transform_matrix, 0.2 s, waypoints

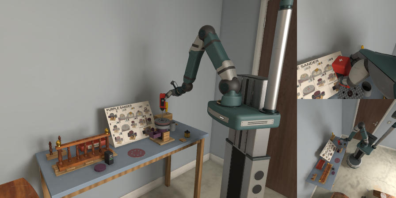R 333 -413 334, 73 -20 -66, -28 -96 -2, 36, tips 14 21 124, 22 72 125, 4 72 125. Base. Camera 707 974 684, -18 -96 -23, -98 18 0
matrix: 0.626 -0.280 0.728 0.333 -0.198 -0.960 -0.200 -0.413 0.754 -0.019 -0.656 0.334; gripper: 0.036; thumb: 0.014 0.021 0.124; index: 0.022 0.072 0.125; middle: 0.004 0.072 0.125
base: 0.000 0.000 0.000

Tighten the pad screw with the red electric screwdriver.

matrix: 0.628 -0.282 0.725 0.332 -0.201 -0.959 -0.199 -0.414 0.752 -0.021 -0.659 0.330; gripper: 0.021; thumb: 0.017 0.060 0.109; index: 0.020 0.045 0.116; middle: 0.005 0.057 0.120
